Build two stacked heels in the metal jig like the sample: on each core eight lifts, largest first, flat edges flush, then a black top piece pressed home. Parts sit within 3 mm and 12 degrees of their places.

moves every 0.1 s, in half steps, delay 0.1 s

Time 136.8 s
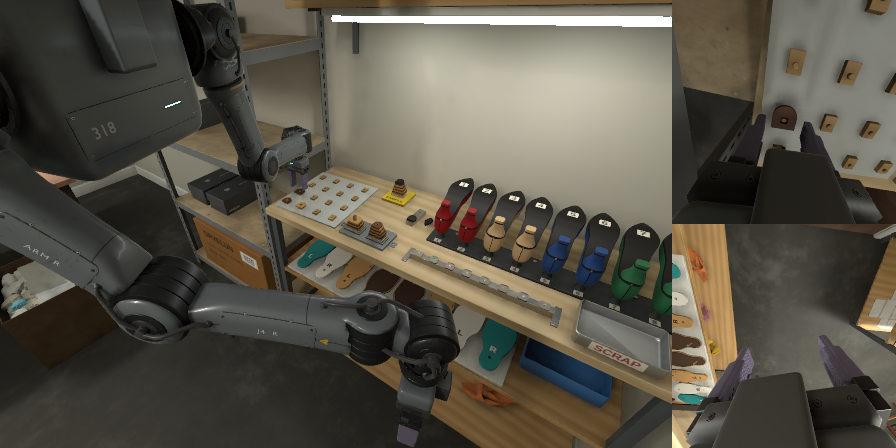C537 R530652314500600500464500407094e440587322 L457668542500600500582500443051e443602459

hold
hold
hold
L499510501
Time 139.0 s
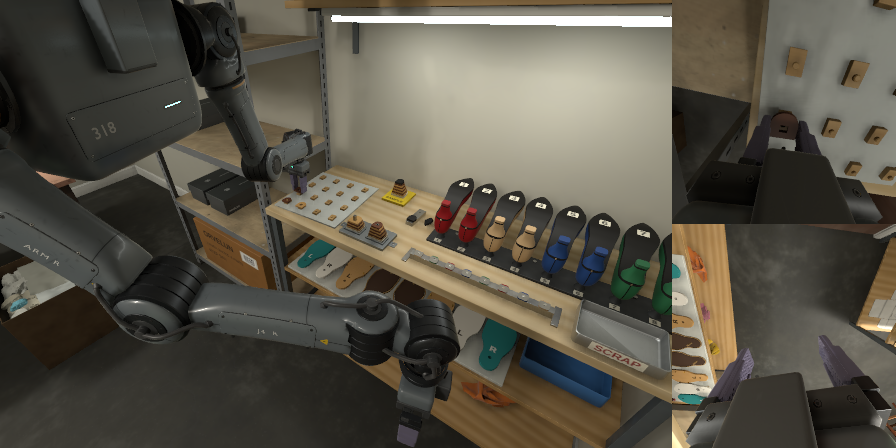C537 R530652314500600500464500407094e440587322 L457671542500600500582500443037e445601458

L541478450500500500500
L558484430
L565488420
L565488423500502500500
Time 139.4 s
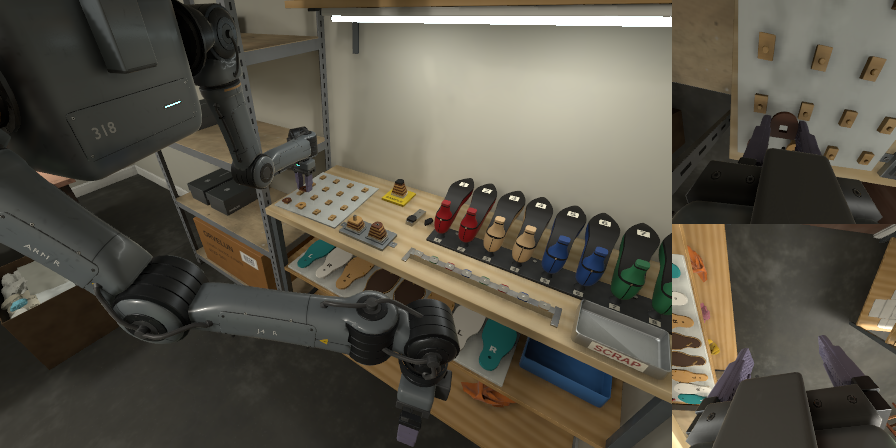C537 R530652314500600500464500407094e440587322 L465666532500600500582500443037e439603452

L567486422
L567486422499502499500
L567488422
L567488422500502500500e482498516
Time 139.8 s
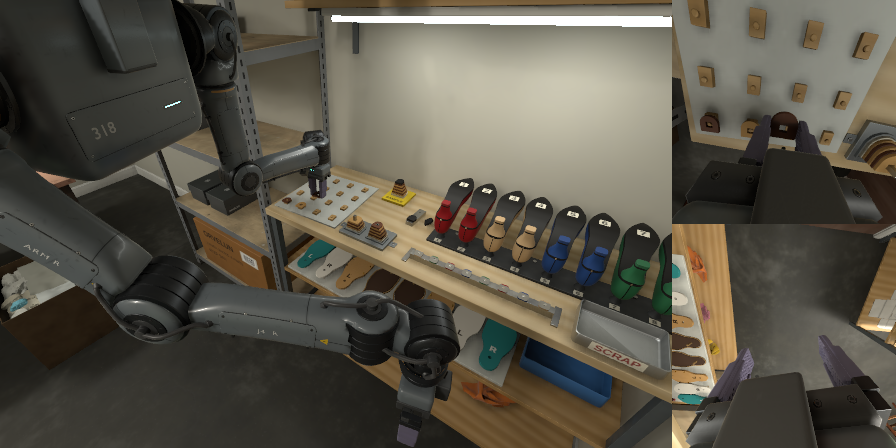C537 R530652314500600500464500407094e440587322 L480662514500600501581500442037e431604447

L567486422499502501500e486498526
L566486424497502500500e493498525
L565486423499502499500e502498517
L567488422e511498512
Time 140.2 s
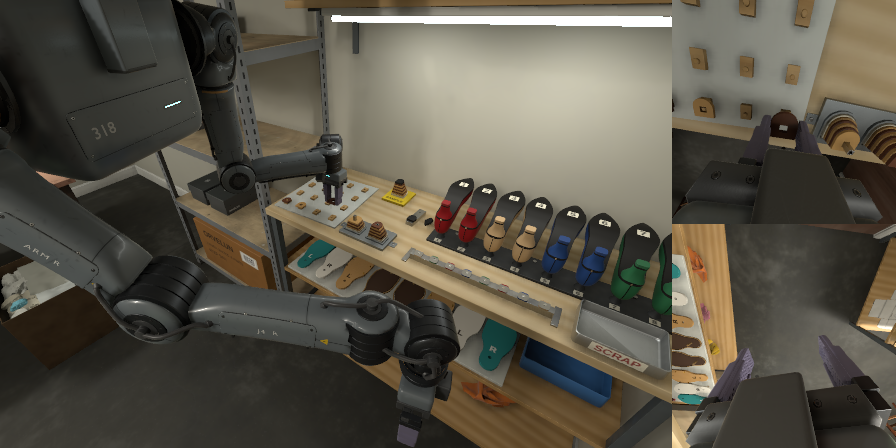C537 R530652314500600500464500407094e440587322 L495660496499600500581501441037e428603452

L562492428500502500500e521498508
L553496439e527500506
L542498454499502499500e524502500
L529502469
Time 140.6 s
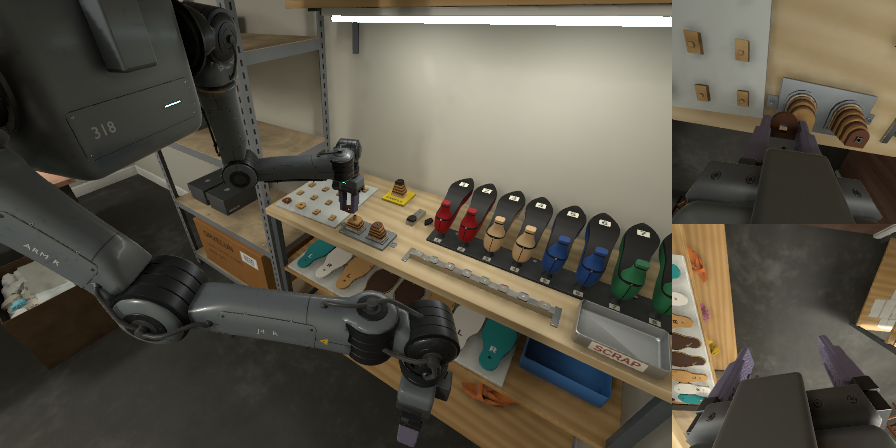C537 R530652314500600500464500407094e440586322 L508658480499600501580501440037e432603454

L512508484
L503510495
L500512500
L499512501
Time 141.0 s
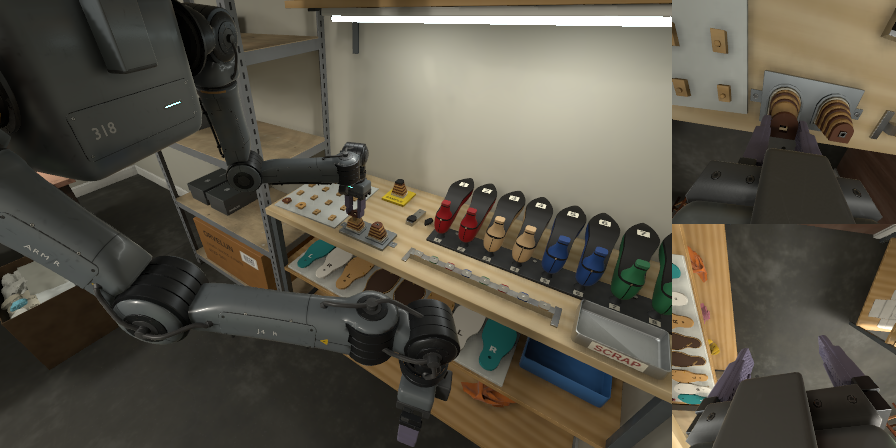C537 R530652314500600500464500407094e440587322 L512659476500600500580500440037e435603452

hold
L500502500
hold
hold
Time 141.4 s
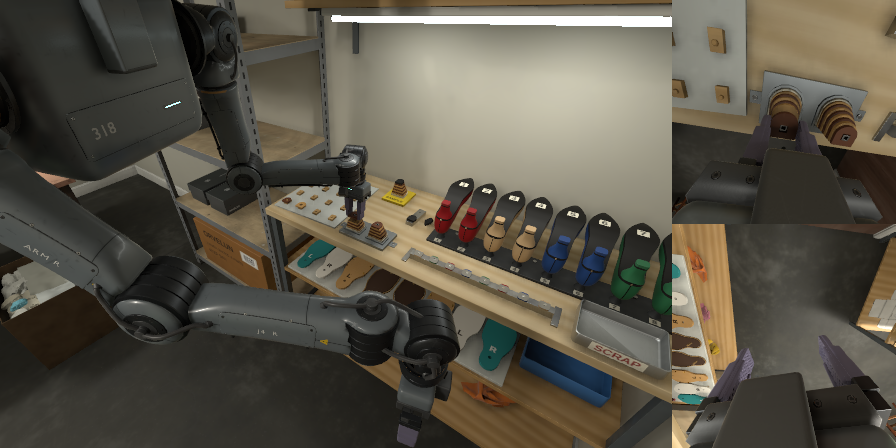C537 R530652314500600500464500407094e440587322 L512661476500600500580500440037e435604450

L500514500
L500528500
L501522499
hold
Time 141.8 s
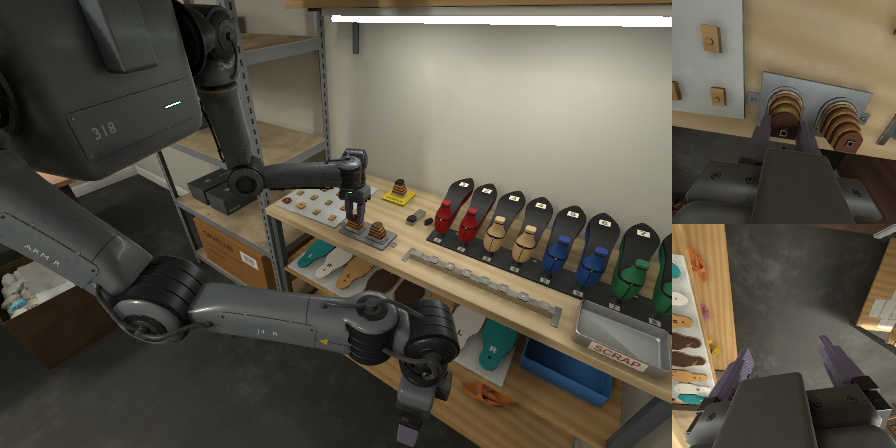C537 R530652314500600500464500407094e440587322 L512665476500600500580500440037e437604446

hold
hold
L500502500500500500511
hold
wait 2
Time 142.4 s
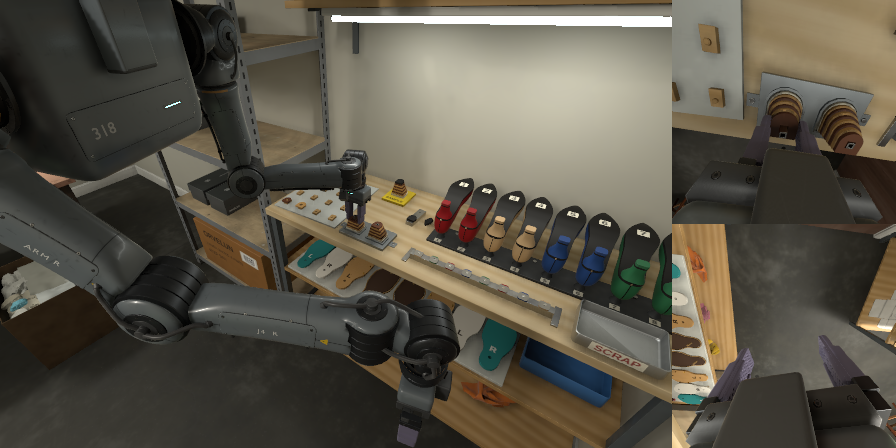C537 R530652314500600500464500407094e440587322 L512665476500600500580500440037e437604445

hold
hold
L500496500
L500486500
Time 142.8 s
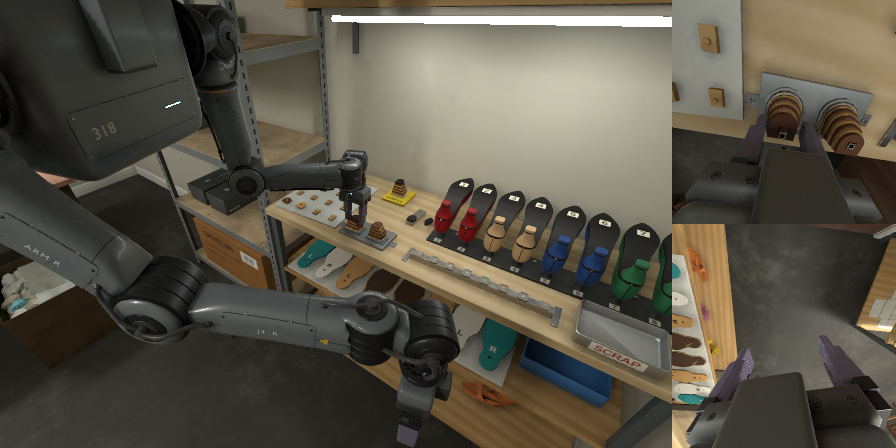C537 R530652314500600500464500407094e440587322 L512665476500600500580500440048e437604445

L497478503
L490470509
L478468517
L451480536500498500500
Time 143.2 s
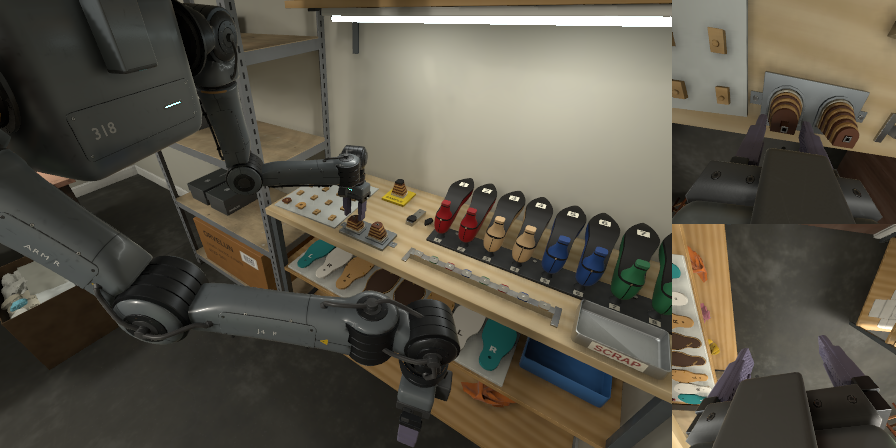C537 R530652314500600500464500407094e440587322 L511661477500600500580500440048e434604451

L428496554
L416508562500498500500
L414514563500498500500e471500467
L416516565500498500500e485500465
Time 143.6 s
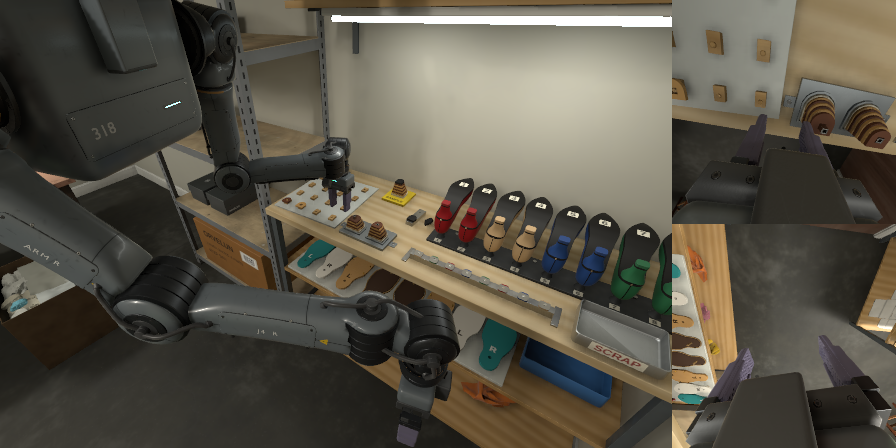C537 R530652314500600500464500407094e440587322 L497659488500600500580500441048e424603450

L416516568501496501500e495502461
L414516566
L413516565501498501500
L420516561500498500500
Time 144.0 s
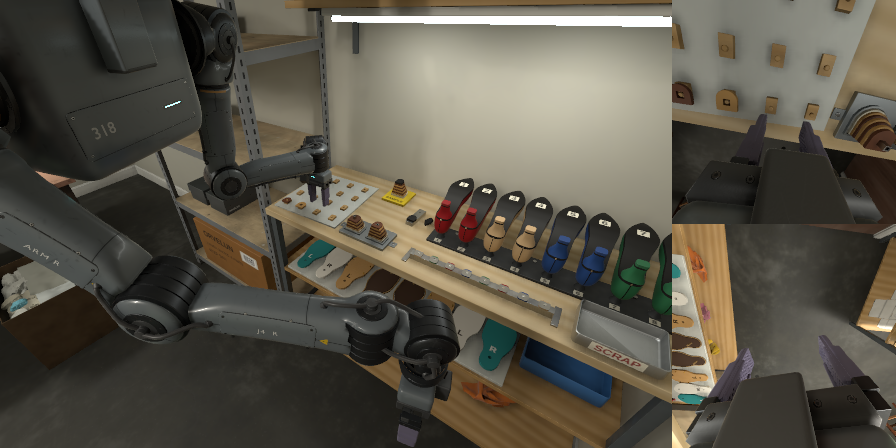C537 R530652314500600500464500407094e440587322 L478662502500600500582500442048e423603442

L429516553500498500500
L451518538
L470520524
L488518511
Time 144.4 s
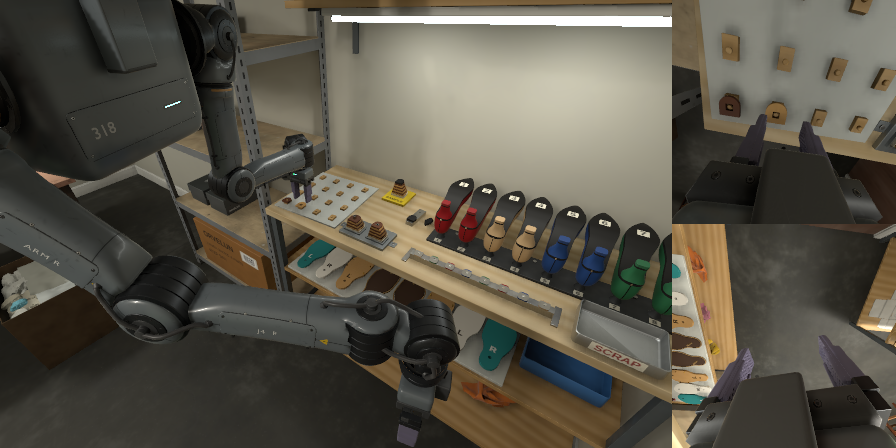C537 R530652314500600500464500407094e440587322 L462666514501600499582499443048e429604437

L497514503
L500508500
hold
hold
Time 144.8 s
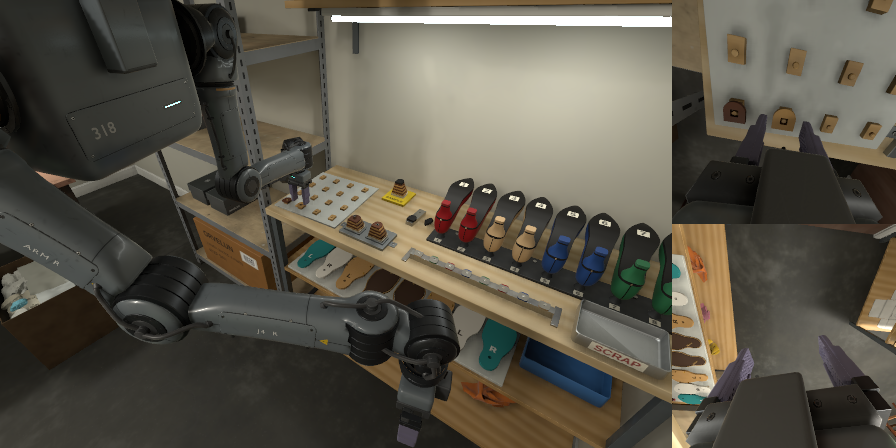C537 R530652314500600500464500407094e440587322 L461669515500600500582500443048e433604436

L501510501
L501520501
L501520499
L501518499
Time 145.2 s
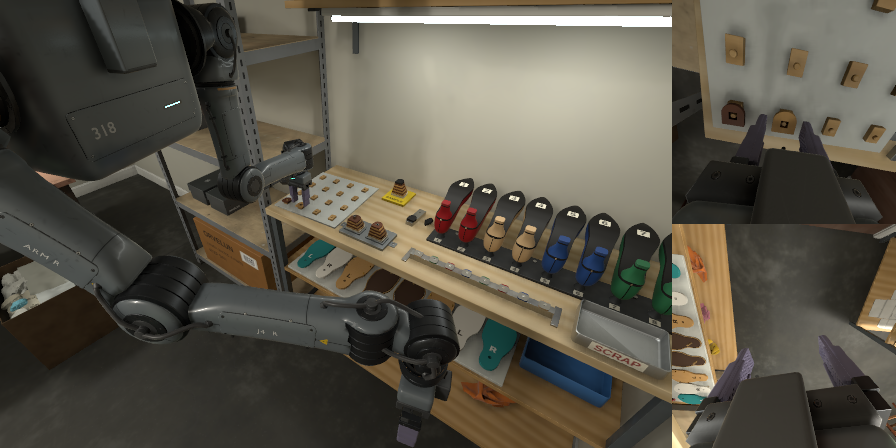C537 R530652314500600500464500407094e440587322 L461671515500600500582500443048e436604436

hold
L500502500
hold
hold
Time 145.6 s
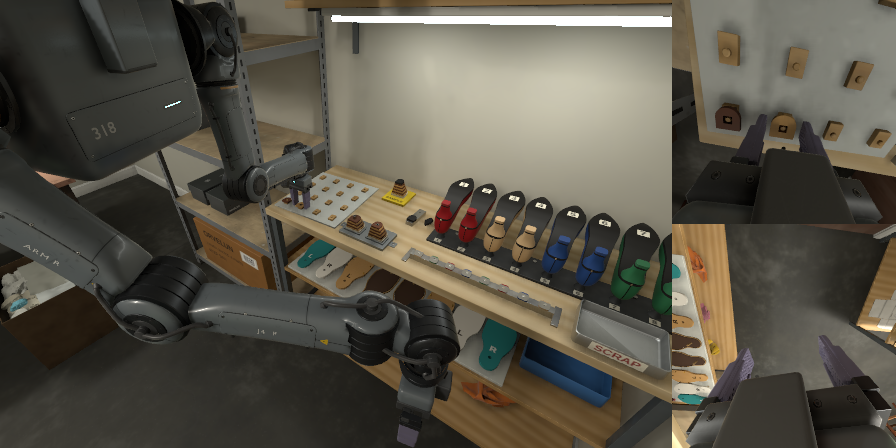C537 R530652314500600500464500407094e440587322 L461673515500600500582500443048e439604435

L500500500500500500460
L500500500500500500460
L500500500500500500460
hold
L500500500500500500465
hold
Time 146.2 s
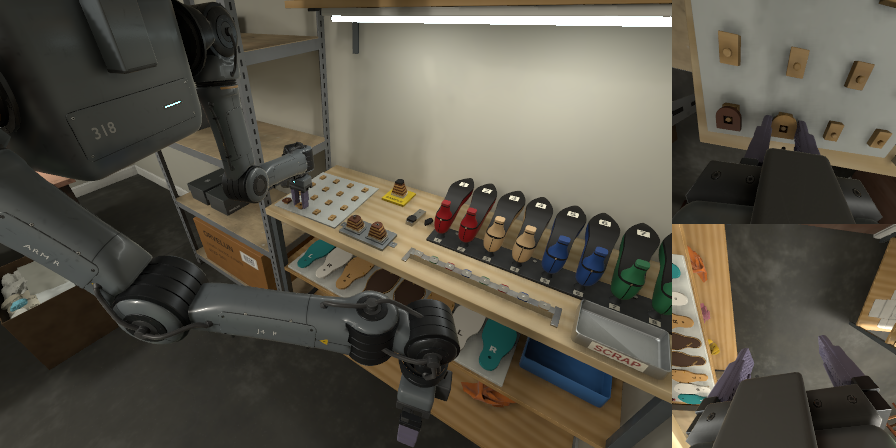C537 R530652314500600500464500407094e440587322 L461673515500600500582500443034e439604435

L500498500
L500488500
L501478499
L512470492
L528468480
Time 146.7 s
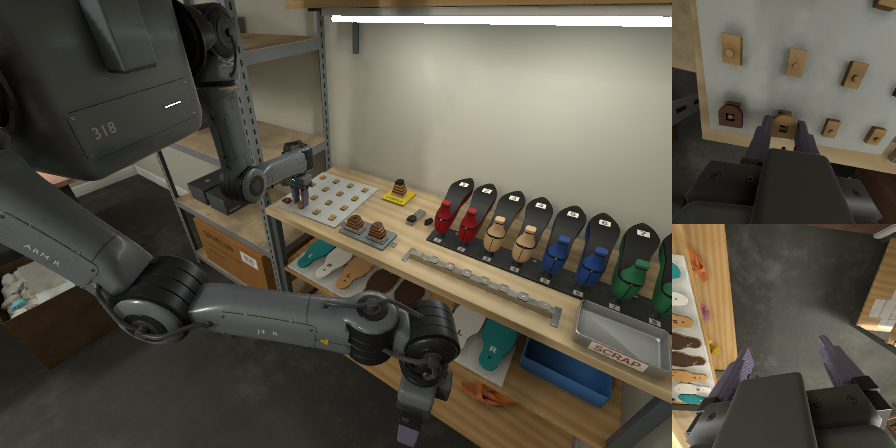C537 R530652314500600500464500407094e440587322 L461671515500600500582500443034e436604435

L552474462
L573480443500502500500
L583482437e470498530
L583480437499502499500
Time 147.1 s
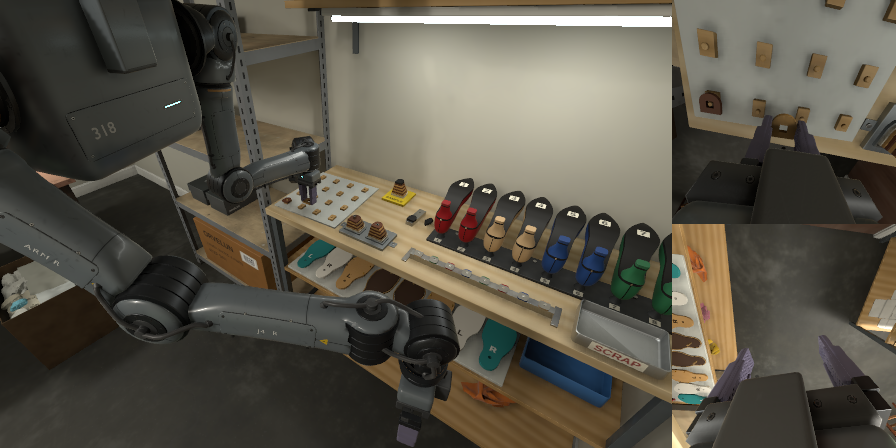C537 R530652314500600500464500407094e440587322 L472665507500600501582501443034e426604438

L585478440499504499500
L584480438
L584482438
L584484438499502499500e527500533
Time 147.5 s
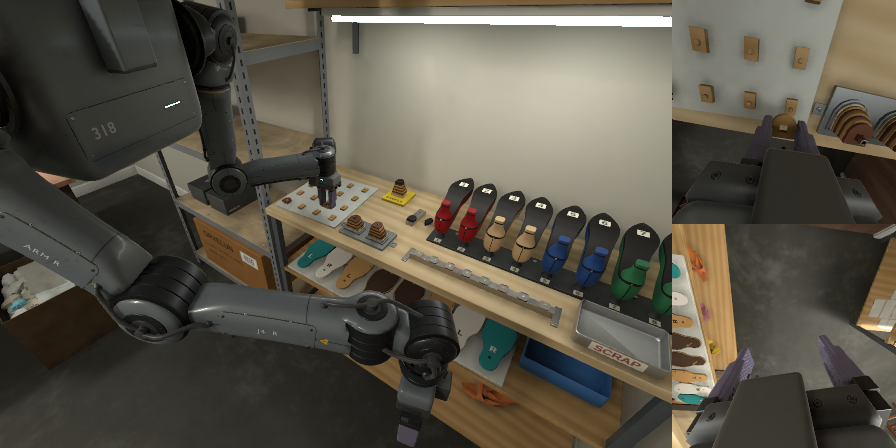C537 R530652314500600500464500407094e440587322 L490661492500600501581501441034e423603448

L578488443e537500520
L571494450500502500500e543500512
L555496462500502500500
L537500475
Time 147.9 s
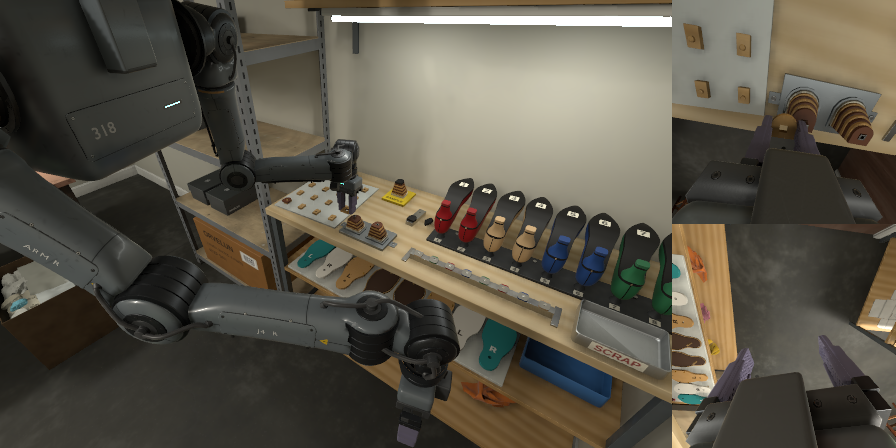C537 R530652314500600500464500407094e440587322 L507658480499600501580501440034e431603454

L518506487
L506510495
L500512500
L499512501
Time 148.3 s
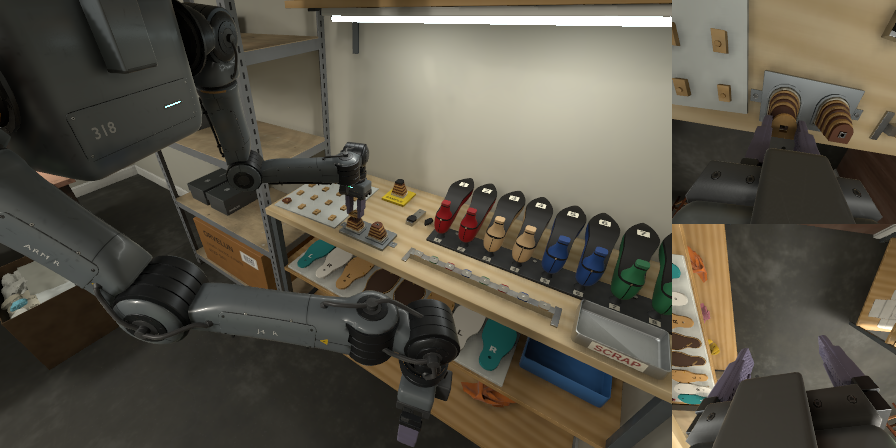C537 R530652314500600500464500407094e440587322 L512659476500600500580500440034e435603453

hold
hold
hold
L499502501
L499498501
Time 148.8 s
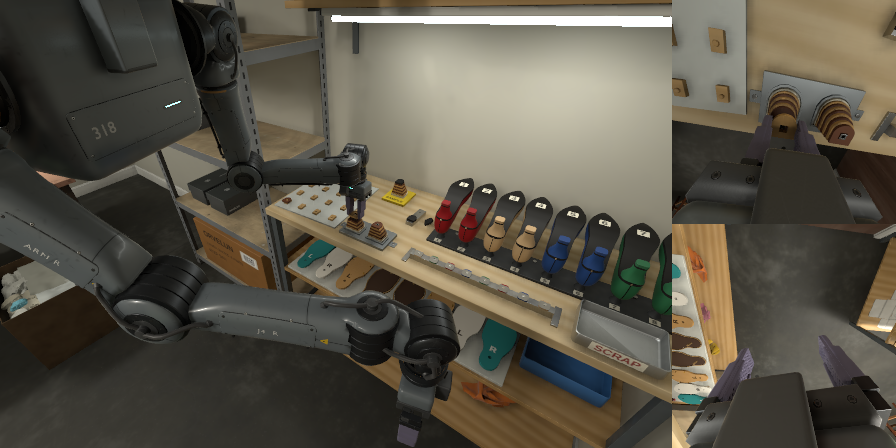C537 R530652314500600500464500407094e440587322 L512660476500600500580500440034e435603452

hold
L500498500
L500502500
L500508500
